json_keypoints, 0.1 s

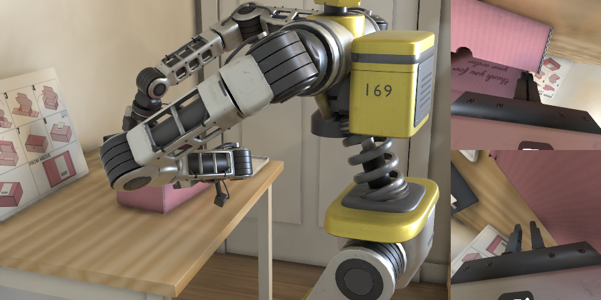R 575 -56 83, 36 -1 -93, -84 43 -32, 18. L 433 36 91, 97 1 -24, -2 100 -4, 2. Base. Camera -304 1020 510, 47 -83 -29, -87 -49 -3
{"right": {"points": [531.8, -55.8, 195.3, 590.6, -64.6, 89.3, 558.6, -48.4, 77.0]}, "left": {"points": [316.8, 34.4, 119.9, 432.9, 46.5, 90.2, 433.4, 24.6, 91.1]}, "base": [0.0, 0.0, 0.000]}

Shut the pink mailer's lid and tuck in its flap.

{"right": {"points": [536.7, -51.3, 169.0, 595.7, -60.3, 63.2, 563.8, -43.9, 50.8]}, "left": {"points": [316.8, 34.6, 119.4, 433.1, 45.7, 90.1, 433.5, 25.7, 91.0]}}
